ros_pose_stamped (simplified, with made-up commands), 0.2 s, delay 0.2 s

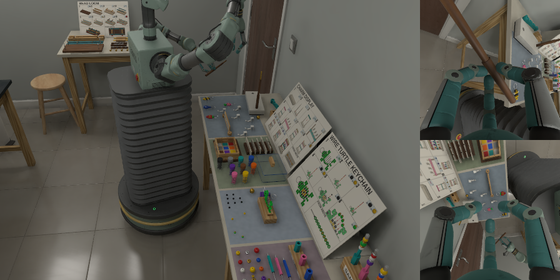R 338 -297 1281, 0 0 -100, -57 82 0, 31, tips 0 -24 146, 21 12 146, -20 12 147. L 493 296 889, 51 -63 -58, 31 -50 81, 13, tips 0 20 147, 9 -8 144, -9 -8 144. Base. Camera -323 -1604 1867, 31 73 -61, 93 -37 3
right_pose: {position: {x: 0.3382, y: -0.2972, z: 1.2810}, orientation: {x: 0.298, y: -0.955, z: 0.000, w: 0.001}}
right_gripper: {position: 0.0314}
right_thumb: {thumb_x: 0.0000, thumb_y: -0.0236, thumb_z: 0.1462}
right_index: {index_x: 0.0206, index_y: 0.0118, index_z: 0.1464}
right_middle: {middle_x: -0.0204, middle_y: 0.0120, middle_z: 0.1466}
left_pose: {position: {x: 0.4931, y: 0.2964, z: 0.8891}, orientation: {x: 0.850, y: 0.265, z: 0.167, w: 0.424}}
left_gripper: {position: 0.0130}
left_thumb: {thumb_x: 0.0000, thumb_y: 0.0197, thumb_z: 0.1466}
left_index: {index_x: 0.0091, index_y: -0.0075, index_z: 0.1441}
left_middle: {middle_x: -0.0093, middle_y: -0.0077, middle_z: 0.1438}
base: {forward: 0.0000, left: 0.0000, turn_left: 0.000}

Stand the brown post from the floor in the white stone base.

right_pose: {position: {x: 0.3381, y: -0.2971, z: 1.2811}, orientation: {x: 0.298, y: -0.955, z: -0.001, w: 0.001}}
right_gripper: {position: 0.0311}
right_thumb: {thumb_x: 0.0000, thumb_y: -0.0237, thumb_z: 0.1462}
right_index: {index_x: 0.0205, index_y: 0.0115, index_z: 0.1464}
right_middle: {middle_x: -0.0204, middle_y: 0.0121, middle_z: 0.1466}
left_pose: {position: {x: 0.5188, y: 0.2513, z: 0.9312}, orientation: {x: 0.849, y: 0.121, z: 0.264, w: 0.442}}
left_gripper: {position: 0.0001}
left_thumb: {thumb_x: 0.0000, thumb_y: 0.0131, thumb_z: 0.1438}
left_index: {index_x: 0.0072, index_y: -0.0037, index_z: 0.1424}
left_middle: {middle_x: -0.0077, middle_y: -0.0041, middle_z: 0.1430}
base: {forward: 0.0001, left: 0.0000, turn_left: 0.000}
